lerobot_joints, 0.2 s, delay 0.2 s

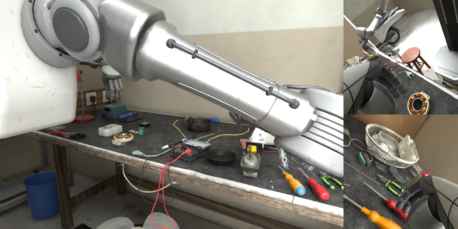R joints 19 64 -35 112 26 -92 100, 569 -502 79, 0 0 -100, 51 -86 0, 40, tips 14 23 134, 25 79 135, 6 79 135, -11 79 131. L joints 69 64 -75 65 -49 84 79, 629 306 212, 0 0 -100, 34 94 0, 42, tips 14 -22 134, 25 -80 135, 6 -80 135, -11 -80 131. Torso joints 676. Camera -220 -582 389, 82 53 -22, 54 -84 -1
{"right_j1.pos": 19.0, "right_j2.pos": 64.1, "right_j3.pos": -34.7, "right_j4.pos": 111.9, "right_j5.pos": 26.0, "right_j6.pos": -92.3, "right_j7.pos": 100.0, "right_grip.pos": 39, "right_thumb_x.pos": 14.0, "right_thumb_y.pos": 22.6, "right_thumb_z.pos": 134.3, "right_index_x.pos": 24.9, "right_index_y.pos": 78.9, "right_index_z.pos": 135.2, "right_middle_x.pos": 6.4, "right_middle_y.pos": 78.8, "right_middle_z.pos": 135.0, "right_ring_x.pos": -11.2, "right_ring_y.pos": 79.4, "right_ring_z.pos": 131.4, "left_j1.pos": 69.2, "left_j2.pos": 63.6, "left_j3.pos": -75.4, "left_j4.pos": 65.0, "left_j5.pos": -48.7, "left_j6.pos": 83.5, "left_j7.pos": 78.8, "left_grip.pos": 40, "left_thumb_x.pos": 13.9, "left_thumb_y.pos": -21.9, "left_thumb_z.pos": 134.0, "left_index_x.pos": 24.8, "left_index_y.pos": -79.5, "left_index_z.pos": 135.4, "left_middle_x.pos": 6.3, "left_middle_y.pos": -79.7, "left_middle_z.pos": 135.2, "left_ring_x.pos": -11.2, "left_ring_y.pos": -80.3, "left_ring_z.pos": 131.3, "t1.pos": 675.6}

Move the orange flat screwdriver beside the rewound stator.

{"right_j1.pos": 18.7, "right_j2.pos": 63.7, "right_j3.pos": -34.9, "right_j4.pos": 111.5, "right_j5.pos": 25.3, "right_j6.pos": -91.8, "right_j7.pos": 100.2, "right_grip.pos": 38, "right_thumb_x.pos": 14.0, "right_thumb_y.pos": 22.5, "right_thumb_z.pos": 134.6, "right_index_x.pos": 25.0, "right_index_y.pos": 78.9, "right_index_z.pos": 135.2, "right_middle_x.pos": 6.4, "right_middle_y.pos": 79.2, "right_middle_z.pos": 135.1, "right_ring_x.pos": -11.3, "right_ring_y.pos": 79.3, "right_ring_z.pos": 131.4, "left_j1.pos": 69.2, "left_j2.pos": 63.6, "left_j3.pos": -75.4, "left_j4.pos": 65.0, "left_j5.pos": -48.7, "left_j6.pos": 83.5, "left_j7.pos": 78.8, "left_grip.pos": 40, "left_thumb_x.pos": 13.6, "left_thumb_y.pos": -22.3, "left_thumb_z.pos": 134.0, "left_index_x.pos": 24.7, "left_index_y.pos": -79.2, "left_index_z.pos": 135.8, "left_middle_x.pos": 6.3, "left_middle_y.pos": -79.2, "left_middle_z.pos": 135.3, "left_ring_x.pos": -11.3, "left_ring_y.pos": -79.8, "left_ring_z.pos": 131.3, "t1.pos": 675.4}
